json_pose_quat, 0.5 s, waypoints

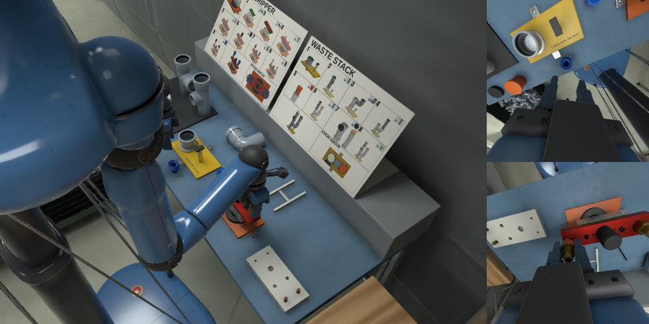R 394 -183 127, 0 0 -100, 21 98 0, 26. L 368 173 161, 0 0 -100, -71 -71 0, 39. Base. Camera -120 -689 1204, 44 47 -77, 72 -69 0
{"right": {"position": [0.394, -0.183, 0.127], "rotation": [0.002, -0.107, -0.994, 0.002], "gripper": 0.026}, "left": {"position": [0.368, 0.173, 0.161], "rotation": [0.001, 0.924, -0.382, 0.001], "gripper": 0.039}, "base": [0.000, 0.000, 0.000]}

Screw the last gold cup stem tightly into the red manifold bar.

{"right": {"position": [0.396, -0.176, 0.122], "rotation": [-0.001, -0.055, -0.998, -0.001], "gripper": 0.000}}
